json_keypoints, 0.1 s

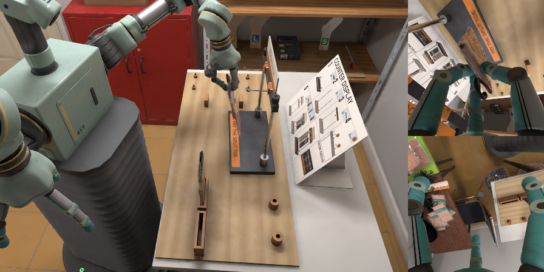R 285 -340 1219, 0 0 -100, 50 87 0, 142, tips 0 -82 147, 71 41 147, -71 41 147. L 459 286 1084, 23 5 -97, -93 -28 -23, 6, tips 0 17 147, 7 -5 145, -5 -5 146. Base. Camera 656 -520 1730, -24 64 -73, 94 33 -2
{"right": {"points": [284.7, -340.4, 1339.1, 244.2, -410.3, 1218.8, 325.1, -269.8, 1219.3], "thumb": [0.0, -81.8, 146.7], "index": [70.7, 40.8, 146.7], "middle": [-70.7, 40.8, 146.7]}, "left": {"points": [431.8, 280.3, 1201.1, 447.2, 282.4, 1081.4, 471.1, 289.6, 1087.3], "thumb": [0.0, 17.1, 147.1], "index": [6.8, -4.8, 145.5], "middle": [-5.5, -4.6, 146.2]}, "base": [0.0, 0.0, 0.000]}

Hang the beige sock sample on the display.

{"right": {"points": [284.7, -340.0, 1339.2, 244.2, -409.8, 1219.0, 325.0, -269.3, 1219.4]}, "left": {"points": [424.4, 329.9, 1198.6, 443.1, 333.8, 1079.7, 462.2, 339.6, 1084.7], "thumb": [0.0, 6.6, 142.5], "index": [-1.7, 0.8, 140.5], "middle": [2.7, 3.1, 140.2]}}
